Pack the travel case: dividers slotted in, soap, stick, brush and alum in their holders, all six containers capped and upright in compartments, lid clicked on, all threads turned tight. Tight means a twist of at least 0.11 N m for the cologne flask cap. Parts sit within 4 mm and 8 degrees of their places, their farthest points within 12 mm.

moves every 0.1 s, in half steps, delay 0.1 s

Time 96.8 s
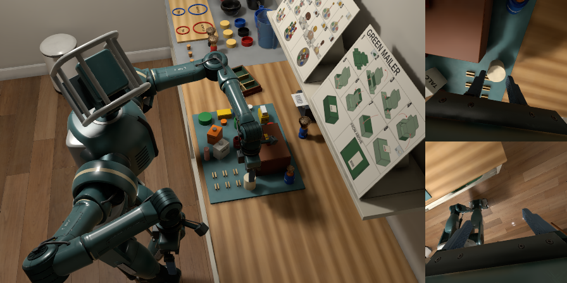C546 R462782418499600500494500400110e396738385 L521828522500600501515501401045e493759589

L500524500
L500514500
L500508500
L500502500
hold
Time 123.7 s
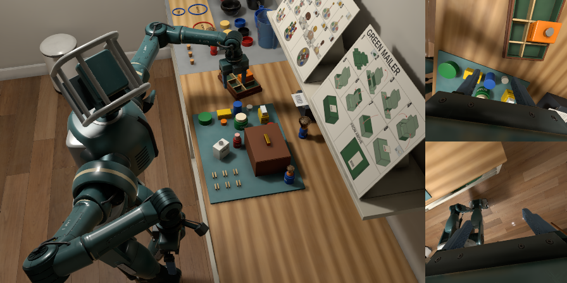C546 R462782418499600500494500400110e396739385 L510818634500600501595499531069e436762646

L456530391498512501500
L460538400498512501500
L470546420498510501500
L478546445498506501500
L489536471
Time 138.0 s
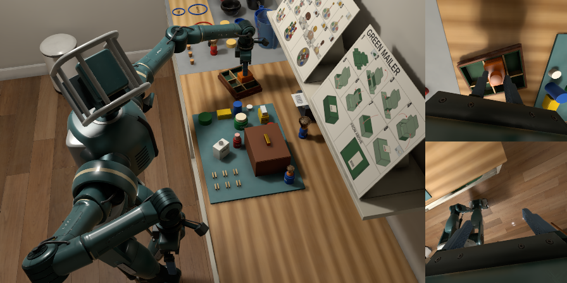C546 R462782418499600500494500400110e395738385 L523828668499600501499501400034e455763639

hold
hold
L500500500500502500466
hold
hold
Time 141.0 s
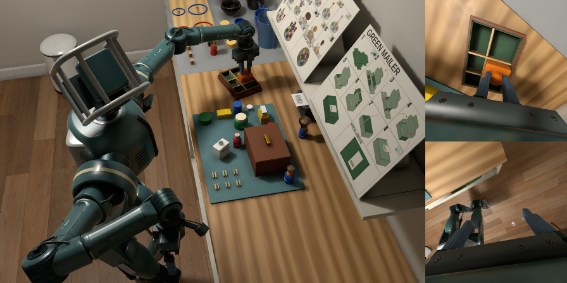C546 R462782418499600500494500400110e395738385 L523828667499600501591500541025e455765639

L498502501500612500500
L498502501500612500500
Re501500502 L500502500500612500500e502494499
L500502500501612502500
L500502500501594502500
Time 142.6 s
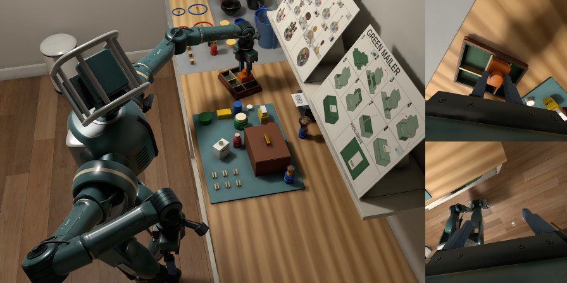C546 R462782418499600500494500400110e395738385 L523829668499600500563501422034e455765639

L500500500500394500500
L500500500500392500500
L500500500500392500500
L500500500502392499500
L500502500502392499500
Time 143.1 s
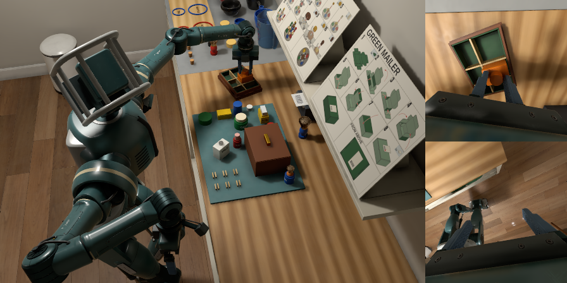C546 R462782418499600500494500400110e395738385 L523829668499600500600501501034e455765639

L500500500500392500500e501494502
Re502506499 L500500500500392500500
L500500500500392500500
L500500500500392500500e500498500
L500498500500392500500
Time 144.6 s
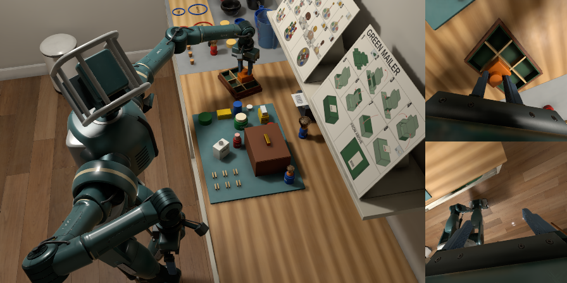C546 R462782418499600500494500400110e395738385 L523829668499600501415499553034e455764639

L500500500500500500466
hold
hold
hold
L500500500500516500500
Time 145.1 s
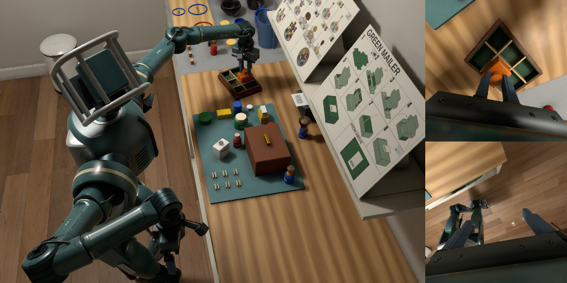C546 R462782418499600500494500400110e395738385 L523829668499600501415499553025e455764639

L500502500500556500500
L500502500500590500500
L500502500500604500500
L500502500500606500500
L500502500500608500500
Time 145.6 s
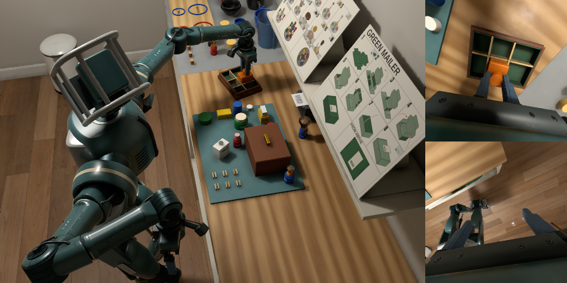C546 R462782418499600500494500400110e395738385 L523829668499600501464499593025e455764639

L500502500498608501500
L500502500498606501500
L500502500500606500500
Re500502500 L500502500500608500500e500494500
L500502500498608501500
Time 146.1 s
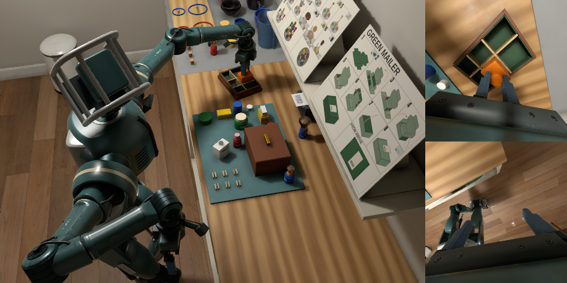C546 R462782418499600500494500400110e395738385 L523829668500600501556499583025e455765639

L500502500499606503500
L500502500501606502500
L500502500500608500500
L498502501498600501500
L498502501498584501500
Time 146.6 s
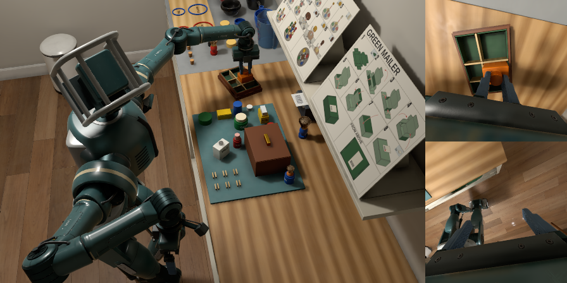C546 R462782418499600500494500400110e395738385 L524829668500600501600500501025e455765639

L500502500501564502500
L499502498501546502500
L500500500501532502500
L498500501500522500500
L498500501500514500500
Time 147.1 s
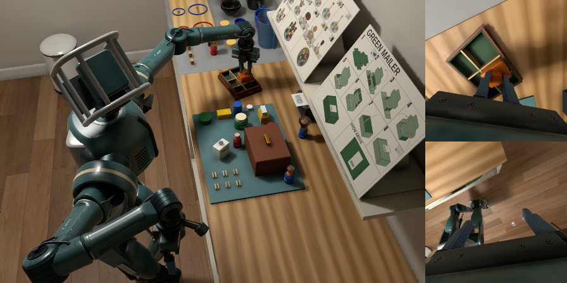C546 R462782418499600500494500400110e395738385 L524829668500600501591501458025e455765639

L498500501501508502500
hold
hold
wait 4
L498500501500500500540
L498500501500500500540
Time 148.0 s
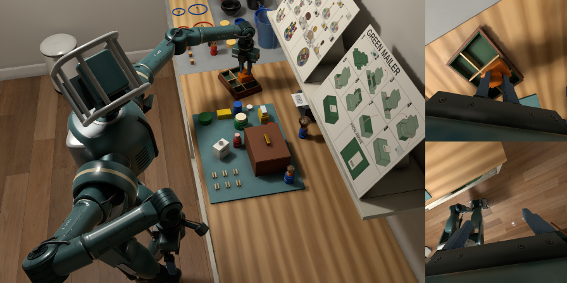C546 R462782418499600500494500400110e395738385 L524829668500600501588501452025e455765639

L500500500500500500540
hold
hold
hold
hold
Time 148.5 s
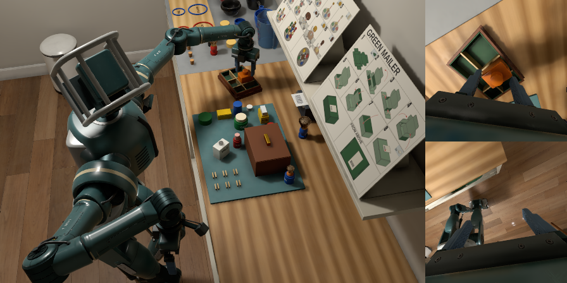C546 R462782418499600500494500400110e395738385 L523829668500600501588501452062e455765639

hold
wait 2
L500492500
L500476500
L498456497
L495440491500502500500
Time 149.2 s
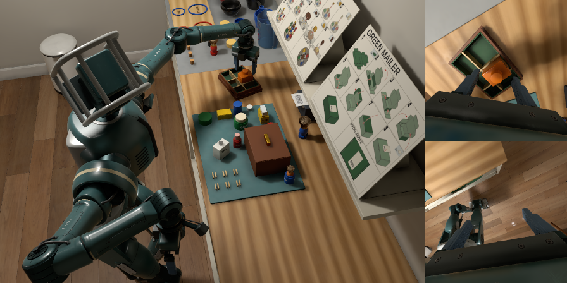C546 R462782418499600500494500400110e395738385 L523827668499600501588501452071e454765639

L484436477500504500500
L463452452500506500500
L443472427500510500500
L430488409500512500500
L423500397498512501500
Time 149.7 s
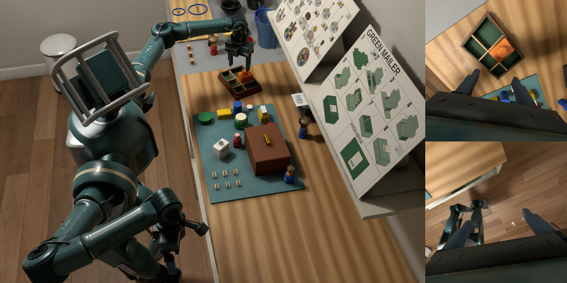C546 R462782418499600500494500400110e395738385 L516814658500600501585501448071e443762644

L421508394498514501500
L418516393498514501500
L419524395498514501500
L422530396499512503500
L424540399499512503500
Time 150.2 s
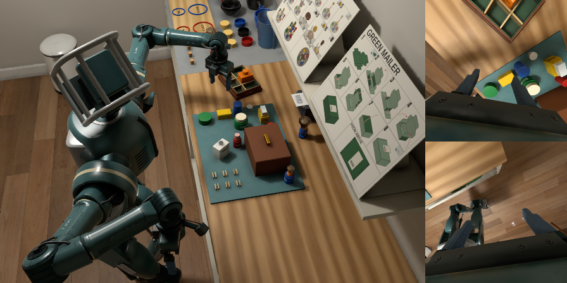C546 R462782418499600500494500400110e395738385 L494817629501600502578501437071e423765648

Re500500500 L431550406498512501500e469512500
L443560427497510502500
L461558449497506502500
L478548471498504501500
L493530488
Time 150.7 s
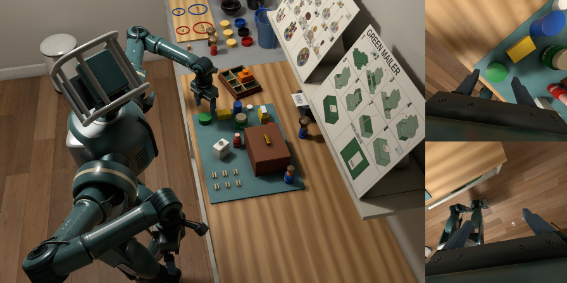C546 R462782418499600500494500400110e395738385 L480830610500600502572501431071e417767648

L498514497
hold
hold
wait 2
L500510500
L500520500498500501500
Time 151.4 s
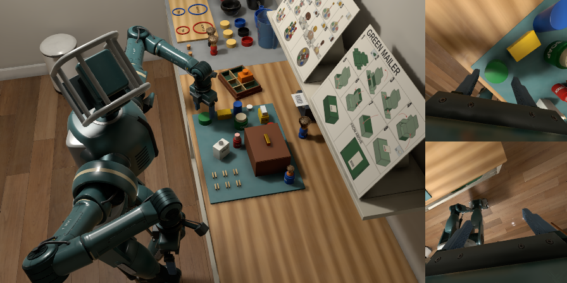C546 R462782418499600500494500400110e395738385 L479833609500600501572501430071e417767648

L500530500
L500534500
L500528500
L500518500
L500508500
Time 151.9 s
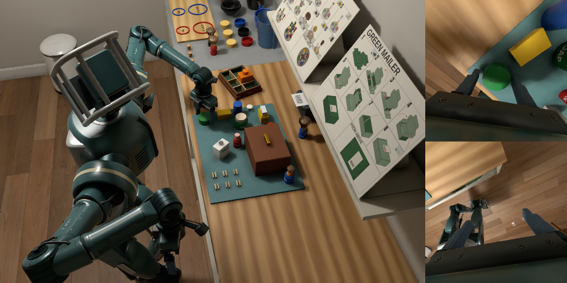C546 R462782418499600500494500400110e395738385 L479841609500600501572501430071e419767648

hold
hold
L500500500
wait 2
L500500500500500500460
L500500500500500500460
L500500500500500500460
L500500500500500500460
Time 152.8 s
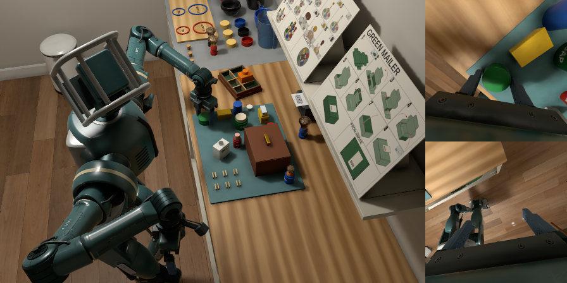C546 R462782418499600500494500400110e395738385 L479841609500600501572501430062e419767648

L500500500500500500490
L500500500500500500490
L500492500500500500490
L500478500
L511454498500498500500
L527430495500496500500
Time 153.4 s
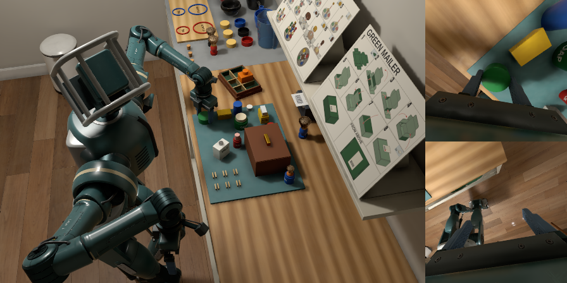C546 R462782418499600500494500400110e395738385 L479840609500600501572501430056e418767648

L552420489500494500500
L580426481500492500500
L600442476500488500500
L610460472500488500500e611472474
L604480474500488500500e602474470
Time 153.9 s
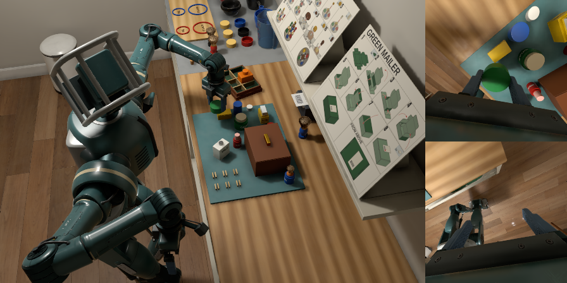C546 R462782418499600500494500400110e395738385 L492822606500600500575500434056e433764647

L592498478502490499500e586480468
L566522485500492500500e560494475
L537542491499496498500e533506485
L515550498e513512494
L503540501e503508498
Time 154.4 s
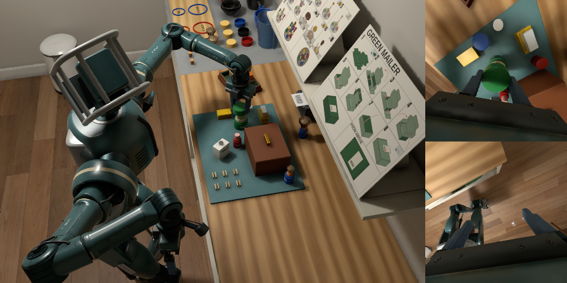C546 R462782418499600500494500400110e395738385 L516823600499600500581501442056e453760640

L500522500
hold
hold
hold
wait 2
L499508498
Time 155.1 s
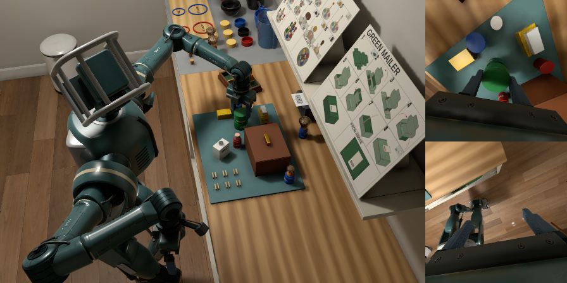C546 R462782418499600500494500400110e395738385 L516828600500600500581500442056e454762640

L499514498
L499514498
L500512500
L500512500
L500512500
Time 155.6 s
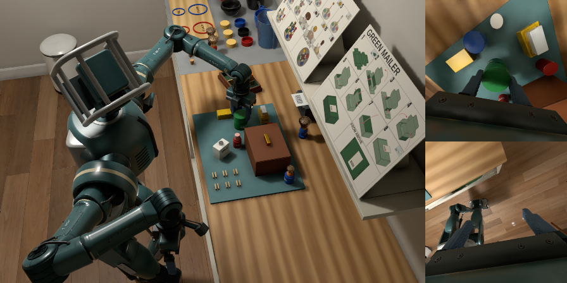C546 R462782418499600500494500400110e395738385 L516831600500600500581500442056e454762639

L500508500
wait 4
L500510500
L500514500
L500518500
L500520500
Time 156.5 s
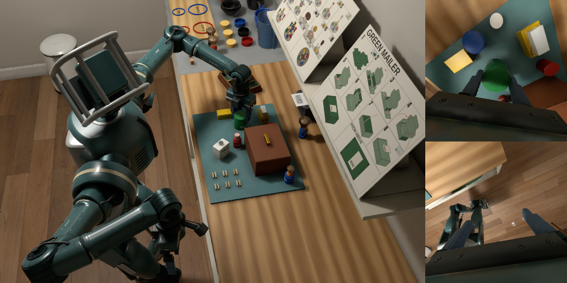C546 R462782418499600501494500400110e395738385 L516832600500600501581500442056e454763639

hold
L500518500
L500512500
L500508500
L500506500
hold
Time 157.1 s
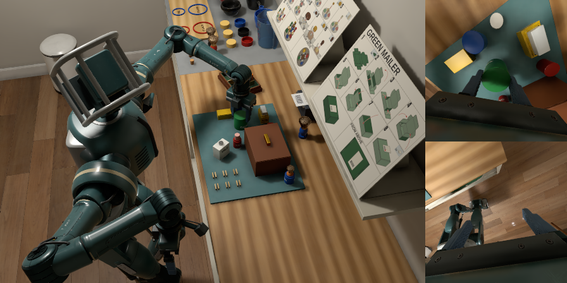C546 R462782418499600501494500400110e395738385 L516832600500600501581500442056e454763639

hold
L500488500
L501466502
L501434506500496500500
L499414517500490500500
L500410542500480500500
